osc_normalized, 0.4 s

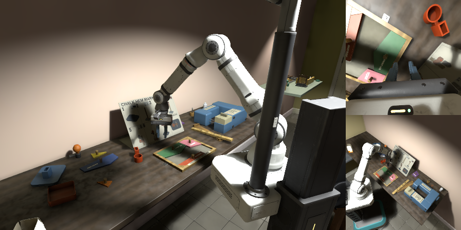R 454 352 93, 0 0 -100, 46 89 0, 30. Base. Camera -564 627 618, 89 -29 -36, -31 -95 1

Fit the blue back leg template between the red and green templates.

[0.011, -0.010, -0.001, -0.003, 0.003, -0.007, 0.46, 0.169, -0.009, 0.155]
